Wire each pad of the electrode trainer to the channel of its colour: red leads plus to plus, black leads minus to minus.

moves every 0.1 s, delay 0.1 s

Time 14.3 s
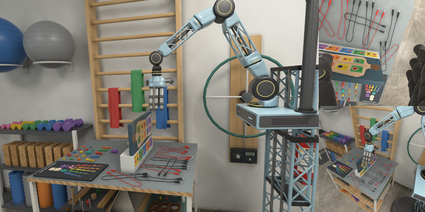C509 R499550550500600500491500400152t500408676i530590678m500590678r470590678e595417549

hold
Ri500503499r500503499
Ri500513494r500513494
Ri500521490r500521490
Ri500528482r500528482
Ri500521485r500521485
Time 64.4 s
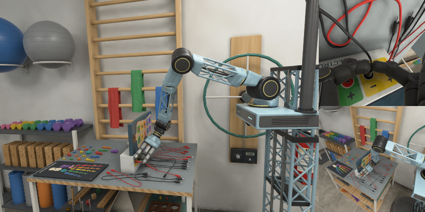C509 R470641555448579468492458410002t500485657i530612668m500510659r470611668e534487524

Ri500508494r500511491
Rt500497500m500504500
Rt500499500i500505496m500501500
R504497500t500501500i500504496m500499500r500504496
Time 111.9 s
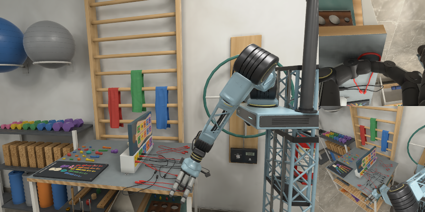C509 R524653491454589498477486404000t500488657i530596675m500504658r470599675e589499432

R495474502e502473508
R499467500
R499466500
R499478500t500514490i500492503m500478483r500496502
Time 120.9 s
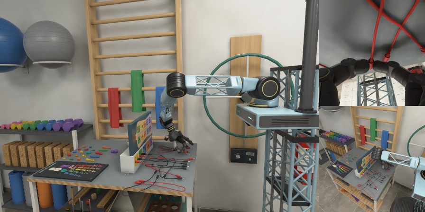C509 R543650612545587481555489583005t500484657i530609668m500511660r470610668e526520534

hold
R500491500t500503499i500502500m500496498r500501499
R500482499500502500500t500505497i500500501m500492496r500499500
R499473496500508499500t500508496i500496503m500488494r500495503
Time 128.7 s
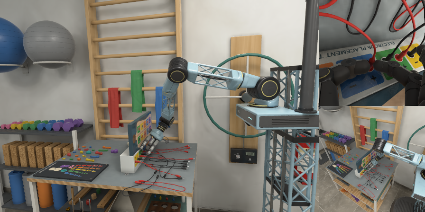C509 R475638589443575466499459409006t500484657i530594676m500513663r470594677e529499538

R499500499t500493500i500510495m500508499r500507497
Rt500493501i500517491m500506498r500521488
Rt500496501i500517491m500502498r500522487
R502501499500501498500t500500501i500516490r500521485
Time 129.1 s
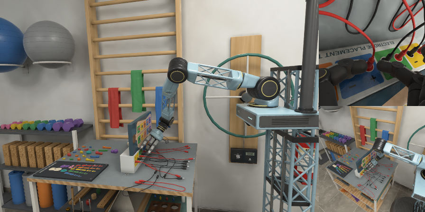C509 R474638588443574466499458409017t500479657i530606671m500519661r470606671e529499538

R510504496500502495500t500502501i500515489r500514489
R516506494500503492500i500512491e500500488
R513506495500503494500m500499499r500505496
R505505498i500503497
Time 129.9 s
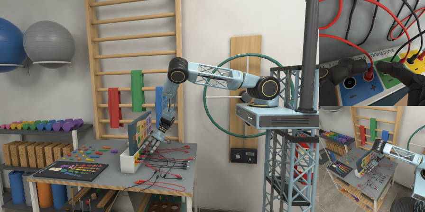C509 R479641587448579468493458409015t500480658i530622660m500518660r470625657e529499534

Rt500505500m500495500
hold
Rt500504500m500495500
Rt500504500m500495500
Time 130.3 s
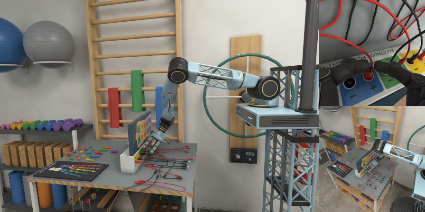C509 R479641587448579468493458409006t500484658i530621660m500513660r470625657e529499534

Rt500504500m500495500
Rt500504500m500495500
Rt500500499m500495500
Rt500503498i500503497m500495497
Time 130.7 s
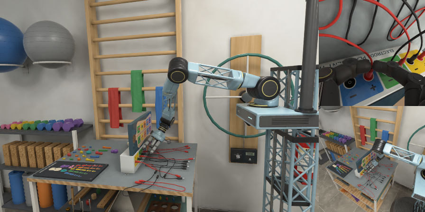C509 R479641587448579468493458409000t500486659i530621660m500510661r470625657e529499534

Rt500509495i500499500m500487492r500494505
Rt500513492i500495504m500481488r500493506
Rt500513492i500493506m500481488r500493506
R498499500i500494504m500481488r500492506
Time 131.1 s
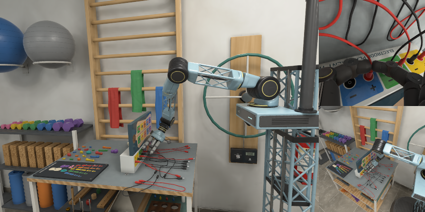C509 R479641587448579468493458409000t500488658i530615665m500508660r470620661e529499534

R494498501i500495503r500492506
R491498502t500510494i500496503m500485491r500492506
R489499502t500512493i500492505m500482489r500492505
R488499502t500514491m500479486r500492505
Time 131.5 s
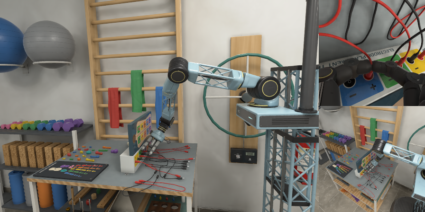C509 R478641587448579468492458410000t500488657i530609670m500508659r470610669e529499535

R486498502t500515490i500497502m500476484r500493504
R486498503t500517489i500498501m500474481r500493504
R485498503t500518488i500498501m500471479r500494503
R487498503i500499500r500495503
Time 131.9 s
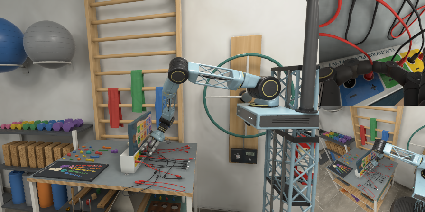C509 R478641587447579468492458409000t500489656i530603673m500508658r470601674e529500535

R491497502i500498501r500496502
R495497501i500498501m500472480r500496502
R498498500499499499500i500496502r500498501
R499498500
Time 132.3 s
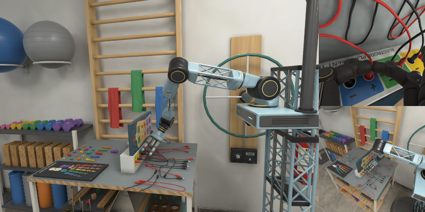C509 R478641587447579468492458409000t500490656i530601674m500507658r470597676e529499535

Rr500499500
hold
Ri500498501
Rr500499500
Rt500517489m500474481
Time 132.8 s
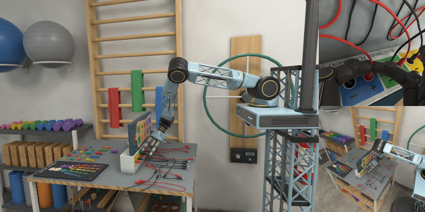C509 R479641587448579467493458410000t500490656i530598675m500506658r470595676e529499535

Rt500511493i500506496m500482488r500507497
Rt500499498i500515491m500498497r500517491
Rt500491502i500523485m500511502r500526484
Rt500489502i500519487m500513502r500521485
Rt500490502i500514489m500513502r500513490
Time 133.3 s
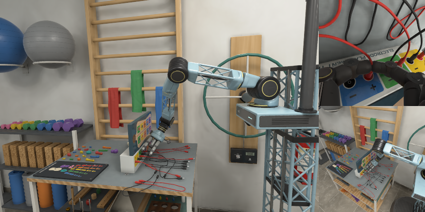C509 R478641587448579467493458410002t500485657i530615665m500511659r470615665e529499535

Rt500494501m500507501r500506495
Rt500498500m500502500
R501499500t500501500m500498500
R506495499m500498500r500502498
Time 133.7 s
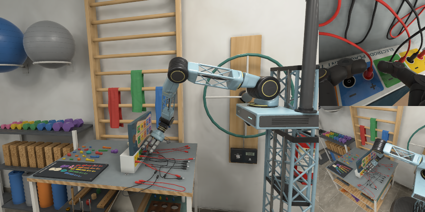C509 R478641587448579467493458410018t500478658i530624657m500520660r470623658e529499535

R513489496500498500500
R524484491501492500500
R533482486501485500500e504486492
R539487481502476500500e502494492
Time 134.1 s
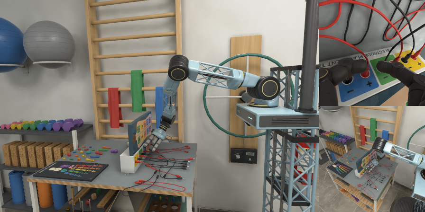C509 R485636584450579465499459409015t500480658i530624657m500518660r470624657e531494533

R539493477502470499500
R538498476502466499500
R537500475502465499500
R536500475502464500500
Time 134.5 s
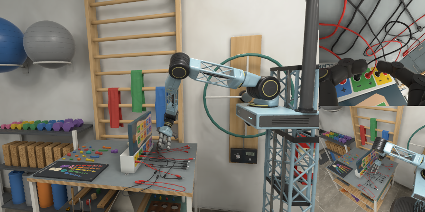C509 R499633576465580452530461413015t500480658i530624657m500518660r470625657e531493531

R534500475502464500500e500508480
R530501476502464500500e500510476
R525501477502463500500
R520501478502463501500
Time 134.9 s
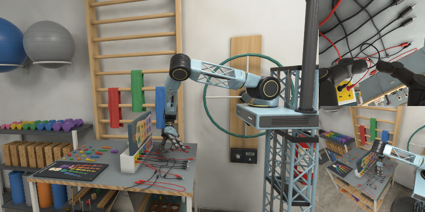C509 R513633566490582444568465436015t500480658i530624657m500518660r470625657e531496523

R517500478502463501500
R516500478501463501500
R516500478501463501500e507505464
R515501479501463502500e509505461
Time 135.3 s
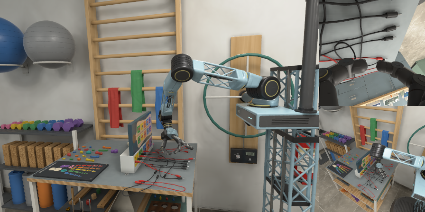C509 R522633557519584448593468483015t500480658i530624657m500518660r470625657e533498509

R515500479501463502500e512502458
R513500479501463502500
R512500480501463502500
R508500480500463502500
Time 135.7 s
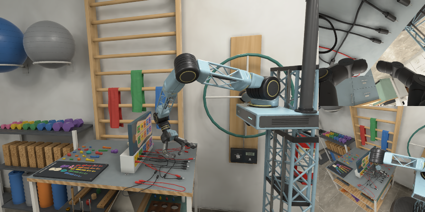C509 R527633550537585462592471525015t500480658i530624657m500518660r470625657e536498497

R505500480500464502500
R500500481499464502500e519500461
R497500482499464502500
R493500483499463502500
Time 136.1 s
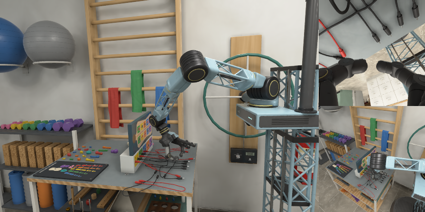C509 R529634543548586484569475568015t500480658i530624657m500518660r470625657e543497482

R491500484499464502500
R490500484498464502500
R489500484498464501500
R488500484498464501500e522497472
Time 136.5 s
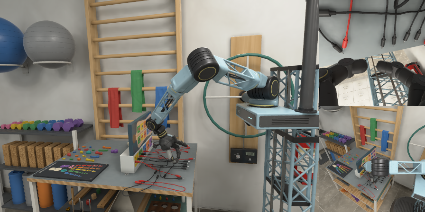C509 R526634536547588509522479595015t500480658i530624657m500518660r470625657e553495467

R489500484498464501500
R489500484498464501500
R489500484498464501500
R488500485498464500500
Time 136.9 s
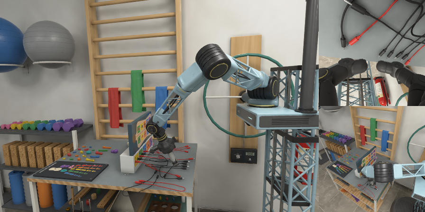C509 R521634530537589528472482594015t500480658i530624657m500518660r470625657e561492457

R488499484498464500500
R486501485498464499500
R482502486498465499500
R473506489498466499500
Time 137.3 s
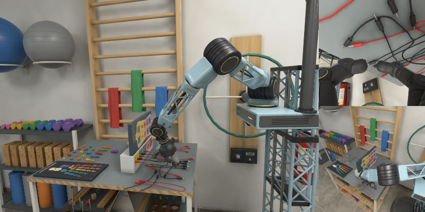C509 R515634524521590539429486569015t500480658i530624657m500518660r470625657e567488453

R465509491498467499500
R460512494498471499500
R462512496499476499500
R470510499499483500500
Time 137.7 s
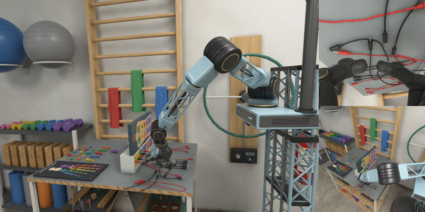C509 R500638521504590542406489533015t500480658i530624657m500518660r470625657e564489456

R481507500499490500500
R491503501499496501500
R497501500500499501500
hold
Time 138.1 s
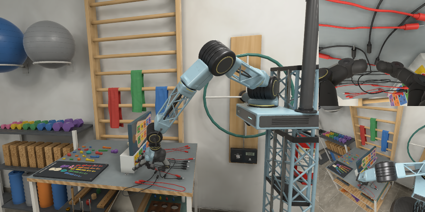C509 R493640521499591542403490520015t500480658i530624657m500518660r470625657e562490458

hold
hold
R501504499501500500500
R501509498503500499500
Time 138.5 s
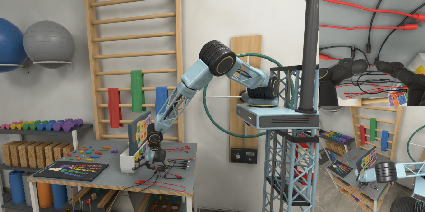C509 R493640521499591542403489520015t500480658i530624657m500518660r470625657e562491457

R501518496504499499500
R501524497504499499500
R501525498
R501521500501500500500
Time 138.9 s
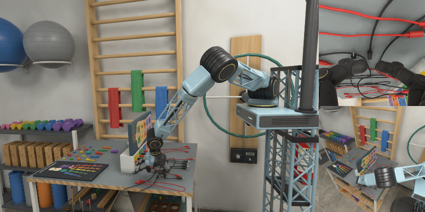C509 R494648519500588547402490519015t500480658i530624657m500518660r470625657e562501453

R500514502
R500508503
R501504504
R502502505
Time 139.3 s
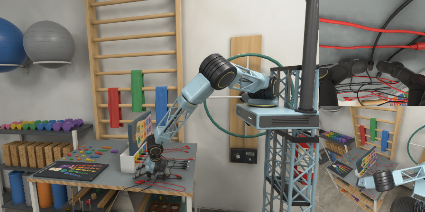C509 R494653520500588547402490519015t500480658i530624657m500518660r470625657e561504453

R501502505
R501502505
R500502503
hold
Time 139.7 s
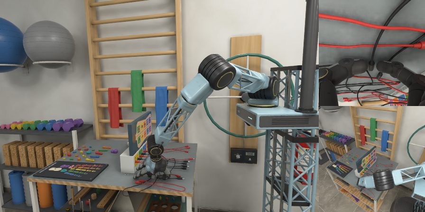C509 R494654522500588547402490519014t500481657i530624657m500518660r470625657e560504454

Rt500499501
Rt500498501
hold
Rt500501501m500496500
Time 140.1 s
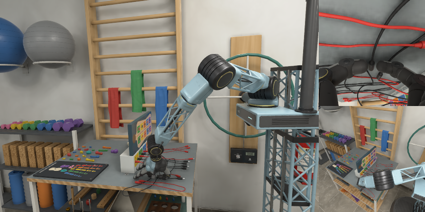C509 R494654522500588547402490519015t500480657i530624657m500518660r470625657e560504454

Rt500504501m500495500
Rm500495500
Rt500504501m500495500
Rt500503501m500495500
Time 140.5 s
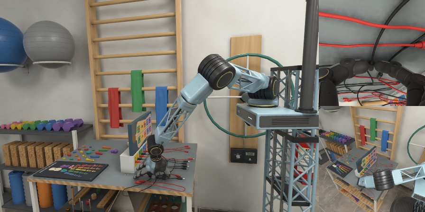C509 R494654522500588547402490519008t500483657i530624657m500514660r470625657e560504454

Rt500499500m500499499
Rt500500499i500496504m500496497r500496504
Ri500493506r500493506
R500499501t500502499m500495497r500493506
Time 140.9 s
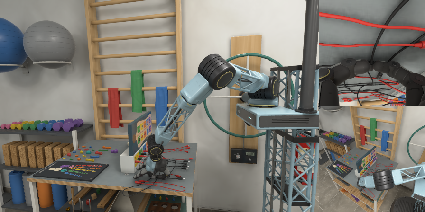C509 R494654522500588547402490519006t500484657i530623658m500513660r470623658e560504454

R500495501i500492506m500495498r500492506
R500491500t500502500i500492506m500496499r500492506
R500488500t500501500i500492506m500498500r500493505
R500490500r500495504
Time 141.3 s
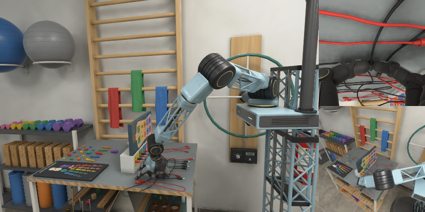C509 R494652522500588547402489519005t500483657i530615665m500512660r470615665e561503454

Rt500502499i500498501m500498499r500497501
Ri500501499r500499500
Rr500501499
Ri500500499r500501500
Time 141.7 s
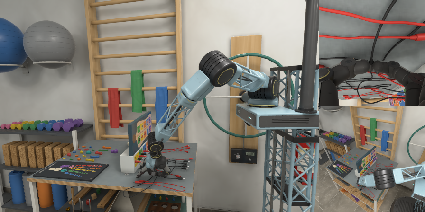C509 R494650522500588547402489519005t500484657i530611668m500512660r470609668e561501454

hold
R501497502499500500500t500503499i500500499m500495498r500499500
R503490506497500501500t500506497i500498501m500491495r500499500
R505482511494500501500t500508496i500496503m500488493r500497502e496473515
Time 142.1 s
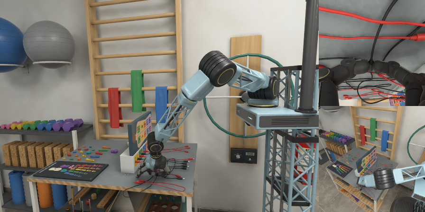C509 R494649522500589546402489519005t500484657i530610667m500512660r470610668e561498456

R508474517492501501500i500495503m500487493r500492505
R509470520491502502500t500509495i500494504m500486492
R512465524491503502500t500510495i500494504m500485492r500495503e492441547
R516459531493506501500m500484491r500497501e497442547
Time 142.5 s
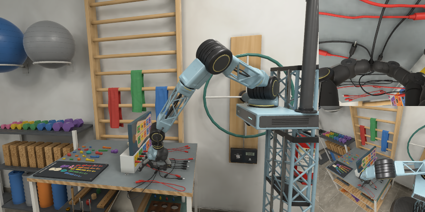C509 R497639528498593537403489522004t500484658i530605671m500512660r470603672e559480468

R520453537495510500500t500511494i500498501r500499500e504445543
R522452539497513500500i500501500m500483489r500500499
R523452538498514500500t500511493i500502499m500482489r500502499
R521451534499516500500t500512493m500481488
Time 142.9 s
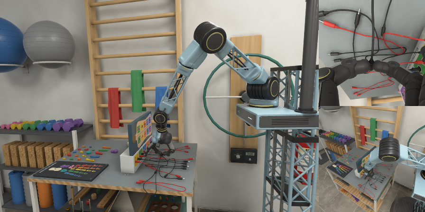C509 R505621543501595531407489535004t500484658i530603673m500512661r470602673e562459483

R517450528500519499500
R512450518501524498500t500513492m500480487
R507449509503529497500
R504448502503532497500i500499500m500478486r500499501e514503474
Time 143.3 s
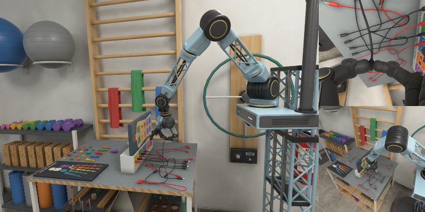C509 R512601552509595528421490560004t500485658i530603672m500512661r470603672e570450484

R502447499503532496500t500514491i500498501m500478485r500498501
R502448498503532496500
R502448499503533496500t500515490i500498501m500477484r500497501
R502448500502533496500
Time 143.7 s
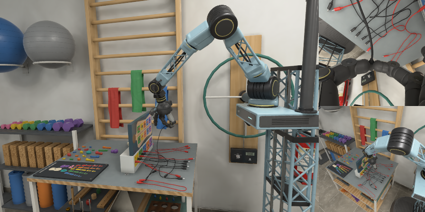C509 R514582552523594525449490586004t500485658i530602673m500512661r470602673e573450478

R501449498501533495500i500497501m500475483r500498501
R500451496500534495500e494502506
R499453493500534495500t500516489i500497501m500474482r500497501
R499454491500534495500
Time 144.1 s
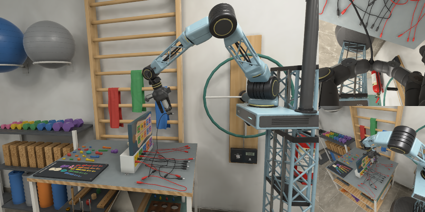C509 R515562551536592512492490599004t500485658i530599674m500512661r470600674e574448480

R498455490499535495500t500517489i500498501m500473481r500497502
R498456490498535496500
R497456490498535496500t500517488i500498501r500498501
R498455489498535496500e501488517
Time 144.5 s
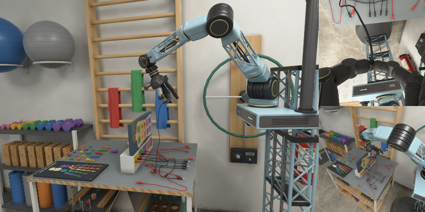C509 R514542547542590490544490589004t500485658i530597675m500512661r470597676e573446486

R498455490497535496500e504487516
R498455490496534497500e507487512
R498455490496535497500e509488508
R498455488496535497500e512487505
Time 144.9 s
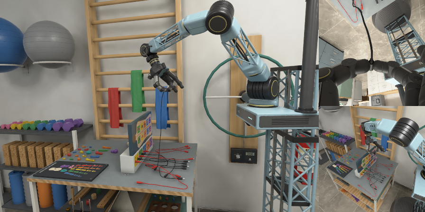C509 R514526543537588471576490564004t500485658i530596675m500512661r470595676e574442490

R498457489496534498500e518482506
R498459490496531499500e528472513
R499463491497528499500e535466520
R500470493497523499500e536468521
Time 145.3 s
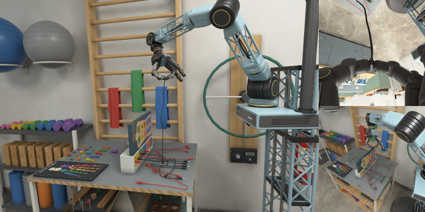C509 R512509538520586453597490523004t500485658i530596675m500512661r470595676e582434493

R499478495498517500500e530475518
R499486497498511500500e522483514
R499491498499507500500e514489510
Ri500498501m500474481r500499501
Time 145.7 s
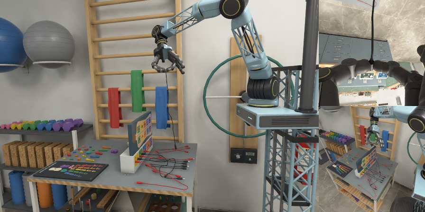C509 R512499536507584447599489497004t500485658i530596675m500512661r470595676e596422501

Rt500515490m500476484
Rt500512492i500496502m500481488r500496502
Rt500509495i500496502m500486492r500496502
Ri500498501r500498501
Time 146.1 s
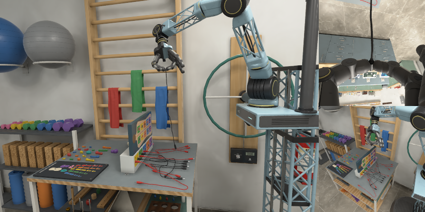C509 R512498536507584446599489495004t500485658i530593677m500512661r470593677e596422501

Ri500501500r500501499
hold
hold
hold
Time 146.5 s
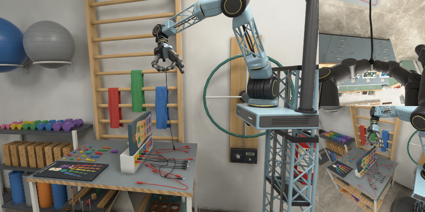C509 R512498536507584446599489495004t500485658i530594677m500512661r470593677e596422501

hold
hold
hold
hold
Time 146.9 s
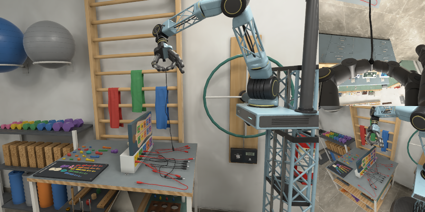C509 R512498536507584446599489495004t500485658i530594677m500512661r470593677e596422501

hold
hold
hold
hold
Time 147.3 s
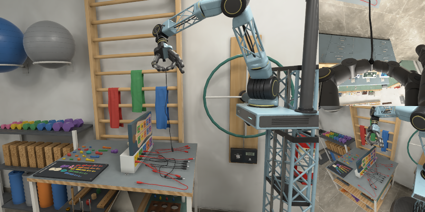C509 R512498536507584446599489495004t500485658i530594677m500512661r470593677e596422501

hold
hold
hold
hold
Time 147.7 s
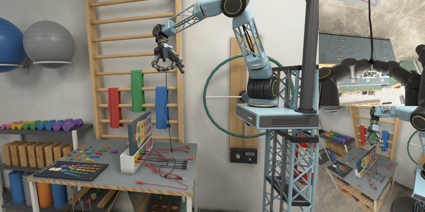C509 R512498536507584446599489495004t500485658i530594677m500512661r470593677e596422501

hold
hold
hold
hold
